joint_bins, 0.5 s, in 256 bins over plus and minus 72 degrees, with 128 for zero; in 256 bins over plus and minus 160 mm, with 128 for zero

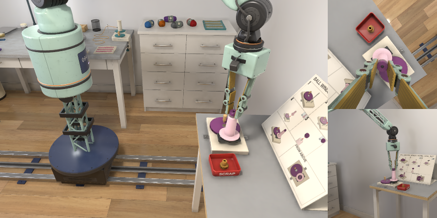R joints 30 60 71 0 49 106, 871 -482 956, 0 0 -100, -69 72 0, 28. Torso joints 255. Camera 646 -1202 1457, -4 82 -58, 100 5 0

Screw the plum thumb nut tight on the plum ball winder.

128 128 128 128 128 206 1 128
